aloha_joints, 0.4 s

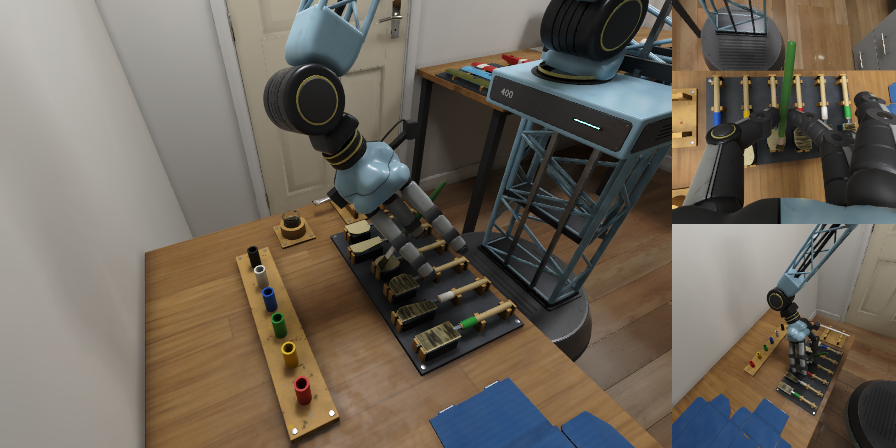R joints 3 45 20 99 3 69 -73, 580 169 120, -56 14 -81, 10 99 11, 3, tips 0 -16 174, 30 99 175, 0 11 177, -30 99 175. Torso joints 491. Camera 861 540 495, -28 -72 -64, -92 40 -4
[0.061, 0.784, 0.342, 1.733, 0.050, 1.209, -1.279, 0.02, 0.000, -0.016, 0.174, 0.030, 0.099, 0.175, 0.000, 0.011, 0.177, -0.030, 0.099, 0.175, 0.491]

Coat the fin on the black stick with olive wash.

[0.074, 0.747, 0.352, 1.819, 0.058, 1.160, -1.285, 0.00, 0.000, 0.006, 0.164, 0.030, 0.099, 0.175, 0.000, -0.019, 0.161, -0.030, 0.099, 0.175, 0.491]
